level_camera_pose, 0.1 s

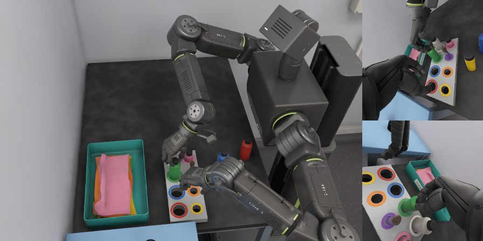R 7 987 736, 1 100 0, -87 1 -50, 15, tips 12 24 105, 18 51 105, 3 54 105, -11 47 102, -23 49 91. L 72 955 615, 0 100 0, 78 0 -63, 32, tips 12 -17 104, 18 -61 105, 3 -62 105, -11 -62 102, -23 -64 92. Base. Camera 1107, 2 73 68, 100 -3 0
R502747434501600500413501450015t500500500i500500500m500500500r500500500l500500500 L518739404500600500578500437032t500500500i500500500m500500500r500500500l500500500 B500500500

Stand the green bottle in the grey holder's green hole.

R502748434501600500413501450001t502515496i499490495m500495498 L518739404500600500578500437033r500501500l499500500
